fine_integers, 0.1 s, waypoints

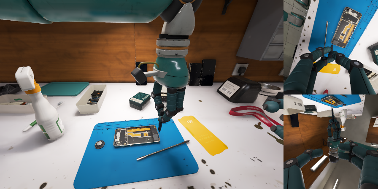R 338 -223 932, 50 87 0, -87 50 -1, 33, tips 0 -26 130, 12 25 131, -12 24 131. L 416 -60 870, 0 0 -100, 91 41 0, 0, tips 0 9 145, 12 -7 147, -12 3 143. Base. Head -1 29. Camera 199 -1 1047, 88 -1 -48, -1 -100 0
33810,-22262,93222,-8206,14105,8116,3343,0,-2596,12968,1152,2467,13113,-1151,2445,13069,41646,-5997,86968,-17004,-26416,-69,0,0,903,14489,1151,-705,14672,-1151,345,14295,0,0,0,-102,4975

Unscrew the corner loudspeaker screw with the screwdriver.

33835,-22228,93202,-8205,14109,8116,3367,0,-2563,12999,1152,2476,13104,-1151,2495,13050,41412,-5464,87006,-25031,-19007,-73,0,0,-237,14025,1152,999,13864,-1151,572,14199,61,58,-8,-102,4871
